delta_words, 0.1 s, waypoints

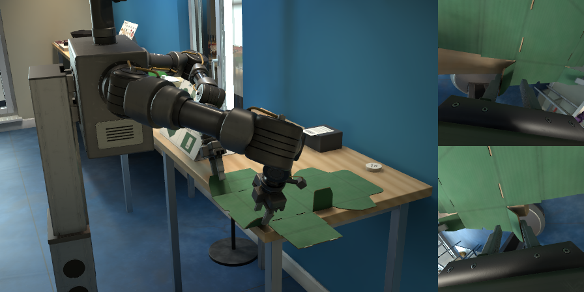R 103 684 1301, -18 90 40, 36 43 -83, 40. L -20 685 1576, 18 90 -40, 36 -44 -82, 41. Base. Camera 739, -1 34 94, 100 3 0

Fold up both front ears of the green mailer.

R left 19 up 18 away 44 tipnear 3 tipright 1 close 1 L right 21 up 18 near 45 tipaway 3 tipleft 1 close 1 B500500500
